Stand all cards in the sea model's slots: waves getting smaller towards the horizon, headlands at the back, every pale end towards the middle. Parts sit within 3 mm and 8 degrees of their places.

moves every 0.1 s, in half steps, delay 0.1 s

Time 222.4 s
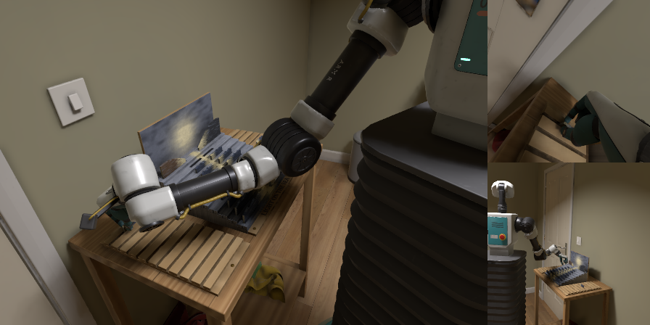C531 R423617381500598520414490550000t514538625i516557625m507544574r490540566l479539560e521573384

Rt501506499
Rt501502499
Rt501505498i500496498r500500499l500500499
Rt501508497i501492497m500500497r500500497l500500497
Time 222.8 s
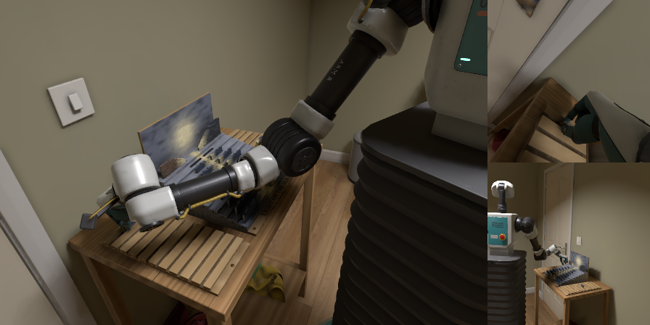C531 R423618381500598520414490550000t514539625i516556626m507544574r490540566l479539560e521573384

R502490500i501493497l501500497
R502474500t501509498m500500497r500500497
R508448501500502498500m500500497r500500497l501501497
R520424504500504494500t501506499i501496499m500500497
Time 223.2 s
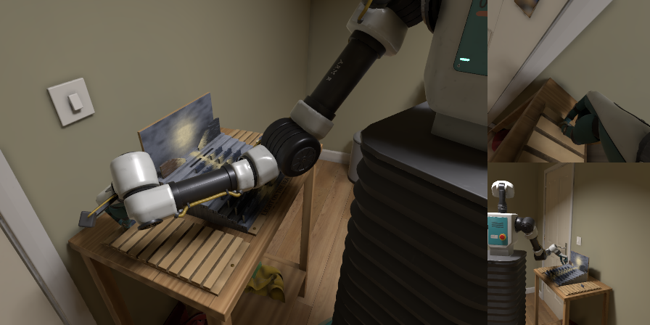C531 R423614381501598520414491551000t514540625i516556625m507544570r490540562l479539556e521573385

R543410509501508488500t501505499m500500497r500501498l500501498
R565406513503512482500
R571416512505512482500t501504498r500501499
R559436511503510484500t501505498i501494498
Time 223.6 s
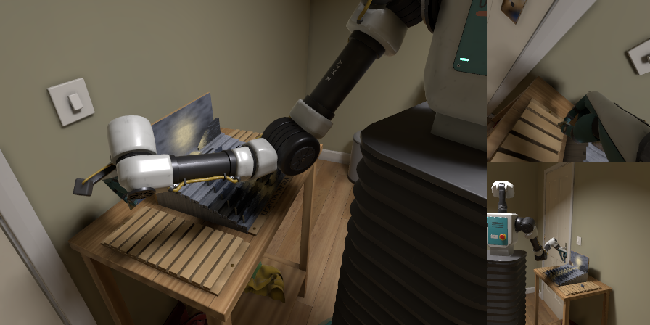C531 R434597384511597520417498556000t514540625i516556626m507544568r490541560l479540554e521573386

R539462507t501506498
R518482503502502494500t501507498i501493498m500500499r500501499
Rl500501499
Rt501505499i500495499
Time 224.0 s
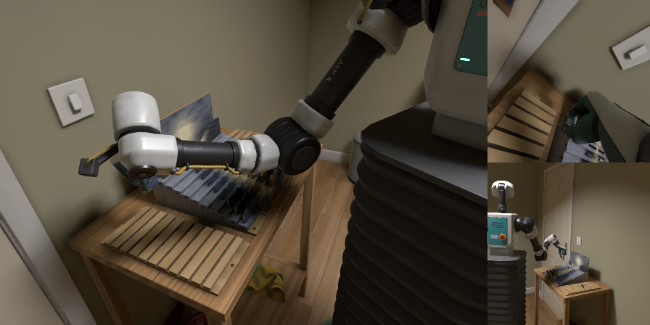C531 R439592385516596521419501558000t515540625i517556626m507544567r490541560l479540554e521573386

hold
Ri500495498m500500501r500500501l500499501
hold
R504496500
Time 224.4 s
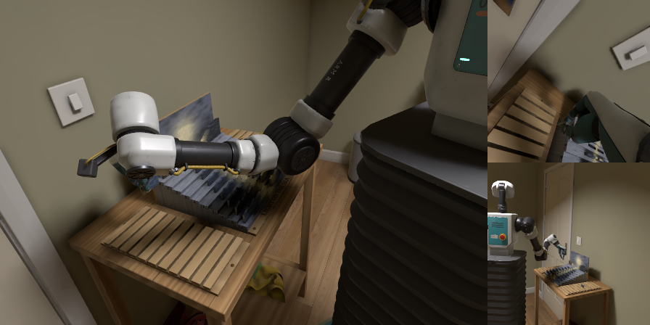C531 R439592384517596521419501558000t514539625i516556626m507544567r490542560l478540554e521573386

R506496500
hold
hold
hold
B499500500
